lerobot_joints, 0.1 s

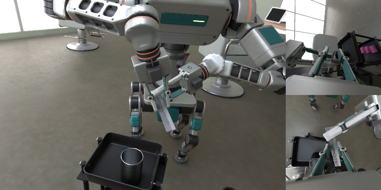R joints -53 147 82 92 142 -92 73, 625 -116 784, -17 30 -94, -15 93 32, 28. L joints 80 26 -76 123 30 -50 145, 575 -120 775, 47 -82 -34, -17 30 -94, 38. Torso joints 105. Camera 1171 -197 1119, -87 3 -49, 0 100 7
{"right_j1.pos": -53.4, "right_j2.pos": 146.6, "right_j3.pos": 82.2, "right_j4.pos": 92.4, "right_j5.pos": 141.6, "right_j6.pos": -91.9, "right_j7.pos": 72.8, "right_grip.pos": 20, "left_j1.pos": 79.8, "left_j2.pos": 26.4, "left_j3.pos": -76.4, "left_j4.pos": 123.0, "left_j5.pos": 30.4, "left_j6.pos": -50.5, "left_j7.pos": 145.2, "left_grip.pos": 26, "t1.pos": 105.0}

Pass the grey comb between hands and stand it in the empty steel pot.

{"right_j1.pos": -53.5, "right_j2.pos": 146.7, "right_j3.pos": 82.2, "right_j4.pos": 92.4, "right_j5.pos": 141.6, "right_j6.pos": -91.8, "right_j7.pos": 72.8, "right_grip.pos": 17, "left_j1.pos": 79.4, "left_j2.pos": 26.2, "left_j3.pos": -76.1, "left_j4.pos": 123.2, "left_j5.pos": 30.0, "left_j6.pos": -51.3, "left_j7.pos": 145.7, "left_grip.pos": 0, "t1.pos": 105.0}
